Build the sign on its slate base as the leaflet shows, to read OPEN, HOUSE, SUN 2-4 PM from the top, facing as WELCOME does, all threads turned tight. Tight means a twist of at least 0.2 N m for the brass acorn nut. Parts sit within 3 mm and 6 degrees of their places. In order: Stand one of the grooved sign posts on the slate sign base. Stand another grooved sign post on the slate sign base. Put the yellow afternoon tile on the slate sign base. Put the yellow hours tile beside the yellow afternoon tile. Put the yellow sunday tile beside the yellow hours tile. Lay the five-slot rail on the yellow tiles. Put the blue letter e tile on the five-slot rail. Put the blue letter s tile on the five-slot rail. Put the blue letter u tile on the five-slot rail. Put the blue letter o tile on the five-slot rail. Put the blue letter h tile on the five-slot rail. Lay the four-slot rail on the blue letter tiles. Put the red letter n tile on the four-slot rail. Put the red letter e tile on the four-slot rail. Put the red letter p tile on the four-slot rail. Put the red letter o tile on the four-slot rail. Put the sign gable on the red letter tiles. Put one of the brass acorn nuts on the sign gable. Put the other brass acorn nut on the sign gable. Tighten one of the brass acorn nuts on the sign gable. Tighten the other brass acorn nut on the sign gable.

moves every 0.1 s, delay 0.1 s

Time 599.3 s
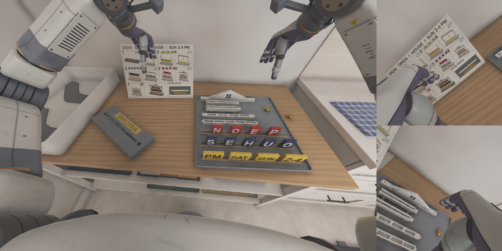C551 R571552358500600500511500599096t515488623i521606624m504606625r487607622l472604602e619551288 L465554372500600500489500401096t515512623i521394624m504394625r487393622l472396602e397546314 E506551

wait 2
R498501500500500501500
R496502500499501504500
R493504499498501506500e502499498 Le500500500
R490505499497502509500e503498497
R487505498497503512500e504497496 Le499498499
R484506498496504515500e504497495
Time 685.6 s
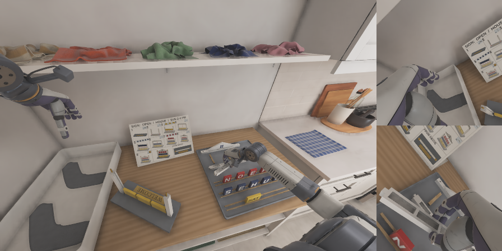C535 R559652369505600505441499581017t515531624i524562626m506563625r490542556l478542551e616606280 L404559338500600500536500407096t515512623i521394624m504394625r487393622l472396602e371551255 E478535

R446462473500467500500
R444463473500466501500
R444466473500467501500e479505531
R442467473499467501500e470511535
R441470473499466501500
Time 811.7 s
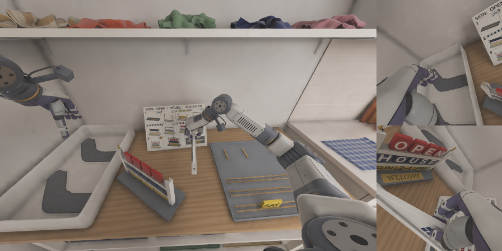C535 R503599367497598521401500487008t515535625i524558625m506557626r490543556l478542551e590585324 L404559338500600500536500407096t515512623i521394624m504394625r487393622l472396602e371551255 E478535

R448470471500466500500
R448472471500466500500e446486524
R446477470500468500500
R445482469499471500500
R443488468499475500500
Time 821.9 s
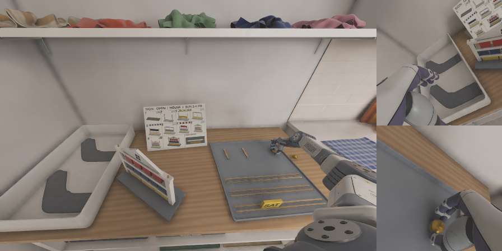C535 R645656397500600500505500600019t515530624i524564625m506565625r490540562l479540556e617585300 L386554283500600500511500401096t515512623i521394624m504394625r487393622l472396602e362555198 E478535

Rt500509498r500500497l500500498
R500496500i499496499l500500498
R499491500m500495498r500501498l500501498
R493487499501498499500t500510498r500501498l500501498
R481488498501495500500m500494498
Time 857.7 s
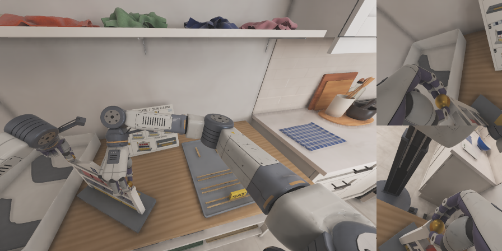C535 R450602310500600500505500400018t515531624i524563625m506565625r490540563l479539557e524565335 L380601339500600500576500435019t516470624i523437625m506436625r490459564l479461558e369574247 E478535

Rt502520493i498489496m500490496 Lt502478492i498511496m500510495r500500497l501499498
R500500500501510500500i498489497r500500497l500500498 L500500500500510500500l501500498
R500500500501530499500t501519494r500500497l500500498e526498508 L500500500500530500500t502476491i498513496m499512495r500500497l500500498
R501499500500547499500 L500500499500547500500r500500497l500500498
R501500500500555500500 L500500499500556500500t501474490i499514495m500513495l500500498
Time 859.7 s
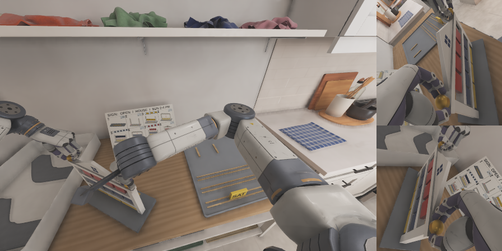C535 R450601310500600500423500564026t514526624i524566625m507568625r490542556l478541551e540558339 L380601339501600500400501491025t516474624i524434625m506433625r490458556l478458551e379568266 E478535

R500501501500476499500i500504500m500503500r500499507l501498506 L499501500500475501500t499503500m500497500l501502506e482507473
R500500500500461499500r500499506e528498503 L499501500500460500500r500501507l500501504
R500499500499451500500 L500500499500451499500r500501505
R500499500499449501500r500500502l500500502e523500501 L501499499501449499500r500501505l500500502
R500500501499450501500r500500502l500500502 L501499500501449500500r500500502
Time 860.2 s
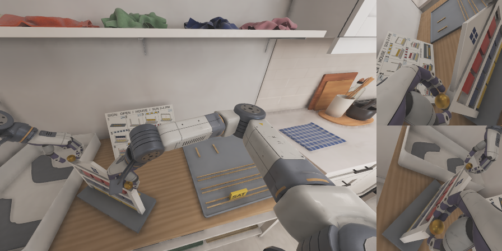C535 R450602310502600500401502514035t515522624i524571625m507572625r490540563l479539557e549558340 L380602339500600500420500440034t515478624i523429625m506429625r490460564l478460556e371572253 E478535

R500500502500451501500r500500502 L500500500501450500500
R500500500500451500500r500500502l500500502 L500501500500450499500r500500501l501500501
R500500500500449500500e478512499 L500500500500449499500e495501483
R499500500500447500500 L501500500500447500500l500500501e502513497
R499500500499444500500 L501500501500444500500l500501501
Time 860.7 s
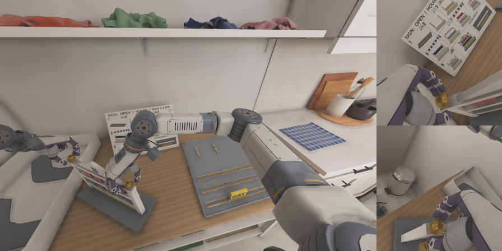C535 R450601310501600501429501429035t515522624i524571625m507572625r490540566l478539560e544563339 L380601339500600499502499400034t515478624i523429625m506429625r490460566l479460558e365575237 E478535

R499500500499442500500 L500500501500441500500
R500500500500443500500t500505500i500494500m500495500e451501490 L499500501501442500500t500495500i500504500m500505500
R500500500500456500500i500491500 L500500501501455500500
R500500500501472500500t500505500i500496500m500495500 L500500500500471500500i500504500m500505500
R500500500500487500500t500504500i500496500m500495500 L500499500499487500500t500496500i500504500m500505500
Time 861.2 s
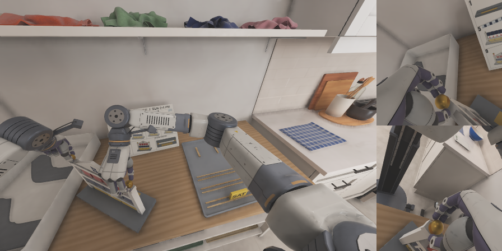C535 R450601310500600500498500400025t515526624i524565625m507568625r490540566l478539560e527564336 L380601339500600501571501429026t515474624i523433625m506433625r490460566l479461559e369578245 E478535

Rt500504500m500495500 Lt500496500i500504500
Rt500501500i500499500m499500500 L500500500499499500500t500499500i500499500m501500500
Rt501515495i499494498m499495497r500500498l501500498 Lt501485496i499506498m500506497r500499498l500500499
Rt503528489i498488495m499489494r500500497 Lt503472490i498512496m499512494r500500497l501500497
Rt503529488i498486495m499486494l501500497 Lt504467486i498516495m499515493r500500497
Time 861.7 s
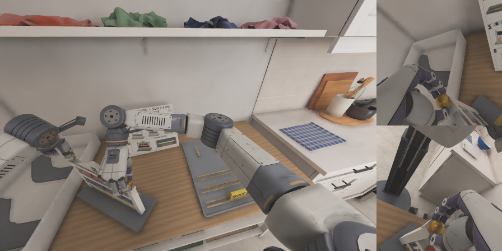C535 R450601310500600500505500400018t515531624i524563625m506565624r490540564l479539558e524564335 L380601339500600500576500435019t515470624i523435625m506436625r490460565l479461558e370578248 E478535

Rt503529488i498484495m500485494r500500497l501500497 Lt504470487m499515493r500500497l501499497
Rt503529488i497484495m500484494r500500497 Lt504470487i498517494m500517493r500500497l501499497
R501500500501513500500m500485494r500500497l500500498 L501500500500514500500t503471488m500516493r500500497
R501500500501533500500t503526489i497487495m499486494r500500497l500500498e531499509 L500500499500535500500t503473489i498516495m500515494r500500497l500500498
R501500500501550500500t503522492i498489496m499489496l500500498 L500500499500551500500t502478492i498513496m499511496r500500497l500500498
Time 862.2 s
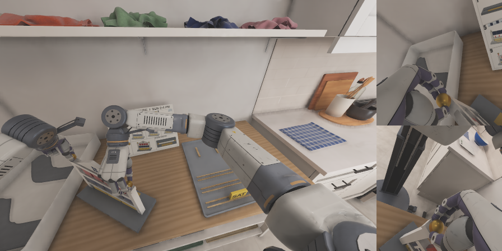C535 R450601310501600501487501401017t515531624i524562625m506564625r490540560l479539555e529564336 L380601339500600500562500422017t516469624i524436625m507438624r490460560l479460554e369578245 E478535

R500500500500556500500t502519494i499491497m500491497r500501497l500501498 L500500499500556500500t501480493i498511497m499509497l500500498
R500500500500556500500t502517495l500501498 L500500500500556500500t501482494i498510497m499508497r500499498l500499498
R500500501500555501500t502515495i498492497m500492497e541484504 L500500500501556499500t500484495i499509498m499507497
R500500501500553501500t502514496i498493498m500493497r499501498l500501499 L500500500501554499500t500487496m499506498r499499499e503501507
R500500500500550501500i498494498l500501499 L500500500501551500500r499499499l500499499
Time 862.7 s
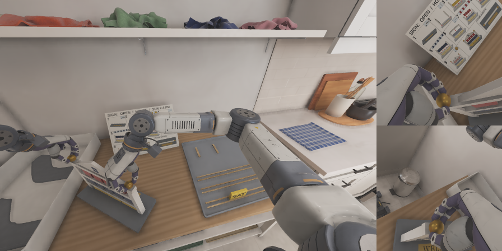C535 R450603310501600501413501451018t515530624i524562625m506564625r490541557l479540552e549561339 L380602339500600500475500403018t516470624i524436625m506438625r490459557l479459551e367578238 E478535

R500501499500548500500t502517495i499492498m500492497r499501499 L501501500500549500500t500487496i499508498
R500500500500548500500t502520493i499491497m500491497r500502499l500501499e499500500 L500500500500549500500r500499499
R499500500500549500500t502521493 L500501501500550500500t500491497i499506498m501503498r500499499
R499500500500552500500i498491497e477512499 L500501501500552501500t500491498m501503499r500498499e520482546
R499500501500554500500t503517495i498493498m499492497 L500500501500554501500t500492498i499505498
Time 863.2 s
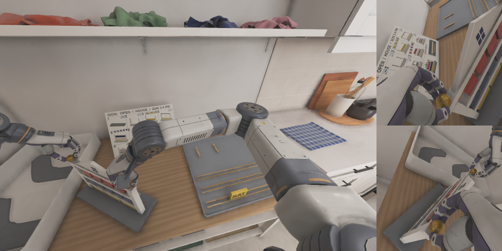C535 R450601310501600500405501530018t514530624i524562625m507564625r490543556l478542551e548558339 L380601339500600500411500454018t515471624i524436625m506438624r490458556l478458551e373575256 E478535

R499500501500542501500t501507498i499497499m500496499 L500500500500541500500t500496499i500502500m500501500r500501500
R500500501501523500500t500499500i500501500m500501500 L500500499500522500500t500500499i500499500m499500500
R500500500t500497500i500503500m500503500 L500500499500508501500t500502500i500497500m499497500
R500500499500502499500t500496500i500505500m500505500 Lt500504500i500495500m499495500
R500500499500495500500t501494500i500508500m500507500r500500503l500500502 L500500500500495500500t500506500i500493500m500491500r500501502l501502502
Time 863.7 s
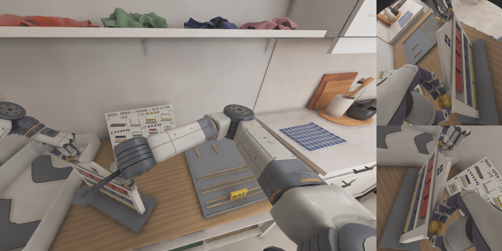C535 R450602310500600500423500564023t513527624i524564625m506566625r490543556l478542551e540559339 L380601339500600501400500491023t515473624i524434625m505437625r490458556l478458550e379570266 E478535

R500500500500487500500m500504500r500498506l500499504 L499500500500486500500i500495500r500501506l500502505
R500501501500472500500t501497500r500498504l501498506 L499501500500471500500t500503500i500498500m501496500r500501505l500501504
R500501500500457499500r500498505l501499503e530496503 L499501500500456500500l500501506
R501500500500449500500r500500503l500500502 L500500499500448500500r500500502
R500499500500448500500r500501503l500500502 L500499499500447500500r500500502l501500504
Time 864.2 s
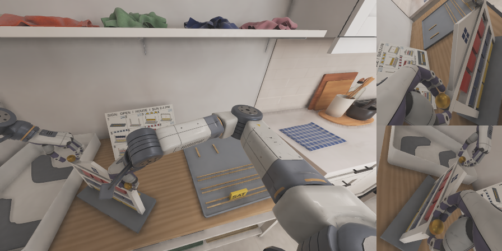C535 R450602310501600501404501526034t515522624i524571625m506571625r490541562l478540556e547559339 L380602339500600500413500450035t515478624i524429625m506429625r490460562l478461557e374574257 E478535

R500499500499450501500r500500502 L501499499501449500500r500500502e484506460
R500500501499450500500r500500502 L500500500501450499500r500500502
R500500501499450500500l500500501e485511499 L500501500501450499500r500500502
R499500500500448500500r500499501 L501501500500448499500r500500502e499510489
R499500500500445501500r500499501l500499501e466510497 L501500500500445500500
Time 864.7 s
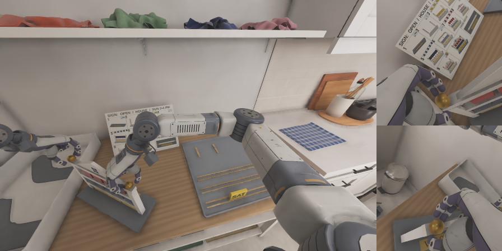C535 R450602310501600501421501439034t515522624i524572625m506571625r490541565l478540558e547564339 L380602339499600500489500401035t515478624i524429625m506429625r490460565l479461560e367579238 E478535

R500501500500441500500 L501500501500441500500
R500499501500439500500l501499501 L499499502500439500500
R500500500500447500500t500509500i500491500m500496500e454498490 L499500501501447500500t500490500i500505500m500504500
R499500499500463500500 L500500500500462500500
R500500500500479500500t500504500i499496500m500496500 L500499499499478500500t500496500i500505500m500504500
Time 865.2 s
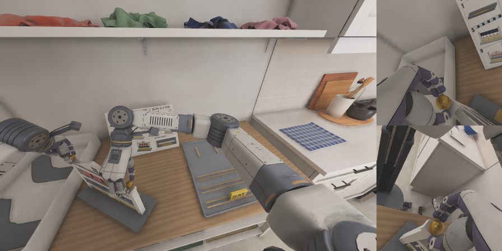C535 R450601310500600500497500400024t515528624i524565625m506568625r490540566l479539560e527565336 L380601339500600501570501428025t515472624i524432625m506432625r490460566l479460560e371581246 E478535

Rt500498500i499499500m500496500 L501499500499490500500t500503500i500505500m500504500
Ri499500500m500496500 Lm500504500
R500500500t501500500m500501500 Lt501500500i499501500m500499500
Rt502515496i499493498m500495498r500500499l500500499 Lt501485496i499506498m500504498r500500499l500500499
Rt503529490i499486496m500489495r500500497l500500497 Lt503471490i498512495m500510495r500500497l500500497
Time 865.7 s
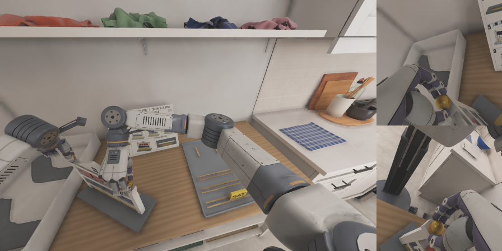C535 R450602310500600500505500400021t515528624i523565625m506565625r490540566l479539559e525565335 L380601339500600500576500435021t515472624i524436625m506435624r490460566l479460559e372581249 E478535

Rt503531488i498484495m499486494l501500497 Lt504464485i497518493m499516493
Ri498484494r500500497 L500500500i497519493r500500497
R501500500501504500500t503529488i497483494m499486494r500500497l501501498 L500500500500505500500t504471488i497518494m499513495r500500497l501499498
R500500500501522500500t504527489i497484494l500500498 L499500500500523500500t503479493i498514496m500509497l501499498
R500499500500542500500t504526490i497485495m500487495r500500497l500500498 L499500499500543500500t503480493i498513496m500508497r500500497l501499498
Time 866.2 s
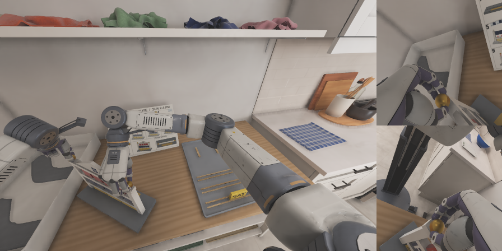C535 R450602310500600501495501400017t514532623i524563625m505564624r490540561l479540555e527565336 L380601339500600500568500427017t515469624i523436625m505437624r490460561l479460555e371581247 E478535

R500499500500554500500t504524491i497487495m501488495r500500497l500500498e549498511 L499500499500555500500t502481494l500500498
R501500500500556500500l500501498 L500500500500557500500r500499497l500500498
R500500501500556501500t504521492i498488496m501490496r500501498l500501498 L500500500500556500500t502480493l500500498
R500500500499554501500t503519494i498489497m500491497r500501498l500501498 L500500500500555499500t502481493i498512496m500507497l500500498
R500500500499552501500i498490497 L499500500500553499500t502482494r499499498l500499498
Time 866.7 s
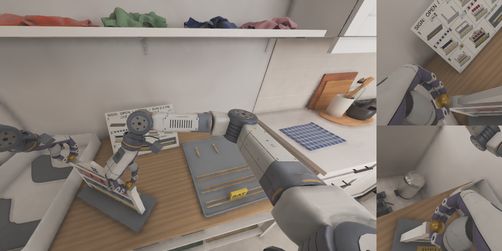C535 R450601310501600501418501443018t515531624i524563625m506564624r490541558l479541552e548562339 L380601339499600499483499401018t515469624i523436625m506437624r491459557l479459552e367580239 E478535

R500500500499549500500t502518494m500492497r499501499l500501499 L500500500501550499500
R500500500500548500500t503517495e506491501 L500500501501549500500t502479493i499513496r499499499l500499499
R500500499500548500500t503516495i498491497r499501499 L500500501500549500500
R500500500500551500500t503517495i498490497r500502499 L500500501500551501500t501486496i499510497m500504498r500498499
R500500501500553500500t503518494 L500500500500553501500
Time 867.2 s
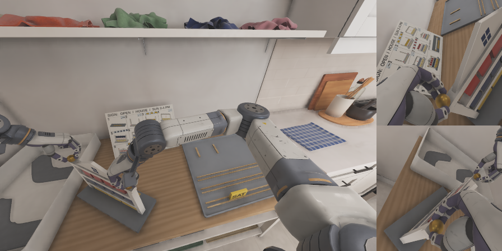C535 R451602310501600500401501512018t515531624i524563625m506564625r490542556l478541551e552558339 L380601339500600500421500439018t515469624i524436625m506437624r490458556l478458551e371579250 E478535

R499500500500549501500t501511497i499494498m500495498r500501500 L500500500500549500500t500492498i499506498m500503499r500499500
R499500500500533501500t500502500i500499500m500499500r500499500 L500500500500532500500t500498500i500501500m500501500r500501500
R499500500500516500500t500498500i500502500m500502500 L500500500500515500500t500501500i500498500m500498500
R500500500t500497500i500504500m500504500r500499500e493515499 Lt500503500i500496500m500496500r500501500e503498504
R500500499500498499500t501494500i499507500m500507500r500499502l500499501 L500500499500499500500t500506500i500493500m500493500r500501502l500501501
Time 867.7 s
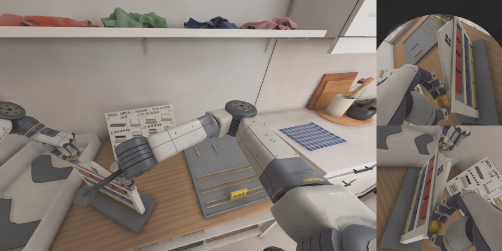C535 R450602310499600500423500564022t514528624i524565625m506565625r490542556l478542551e541555339 L380601339501600500400501491022t515472624i524434625m506436624r490458556l478458551e380571267 E478535

R500500500500491499500t501494500i499506500m500506500r500497503 L500500500500491501500t500506500m500493501r500501504
R500500501500480499500i500504500m500503500r500499506l501498505 L499500500500479501500t500504500i500497500m501496501l501502505
R500501500500464500500t500498500l501499504 L499500500500463500500r500501506l501501504e479517463
R501501500500452500500r500500503e531497502 L499501499500451500500r500501505
R500499500500448501500r500500502l500500502 L500500499501448499500r500501504l501502503
